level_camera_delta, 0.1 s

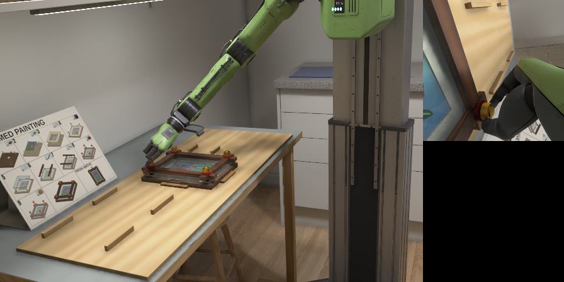R -253 568 1618, -65 74 19, -28 0 -96, 9, tips 15 29 124, 16 63 125, 6 44 72, -10 40 64. Base. Camera 648, -2 30 95, 100 7 0

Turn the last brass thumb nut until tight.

R499500499492544487491t501507498i500492498m500500497r500500497 B500500500
